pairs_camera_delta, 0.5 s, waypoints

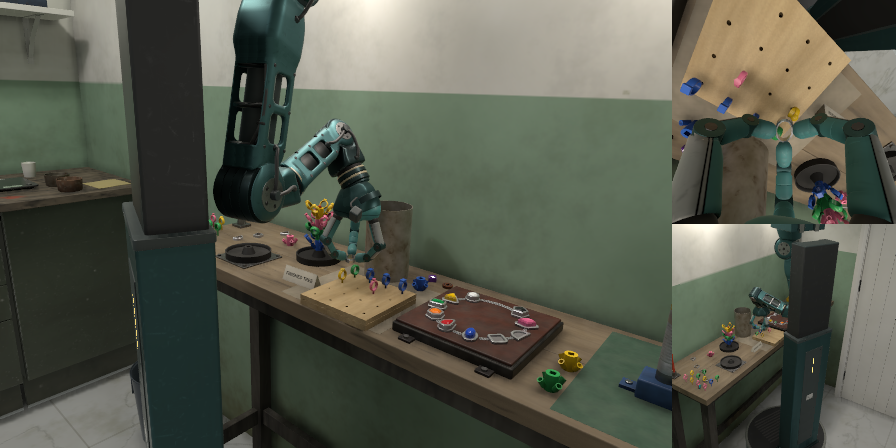R 30 71 994, -10 95 29, -82 -24 52, 19, tips 0 -19 137, 17 10 137, -13 7 135. Base. Camera 1254, 3 -96 -27

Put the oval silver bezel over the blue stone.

position x=+116 y=+46 z=-130 rotation rx=-6.2 ry=+7.2 rz=+2.1 grip=-15 thumb thumb_x=+0 thumb_y=+5 thumb_z=-3 index index_x=-5 index_y=-5 index_z=-4 middle middle_x=+2 middle_y=-1 middle_z=-1 | base forward=+0 left=+0 turn_left=+0.0
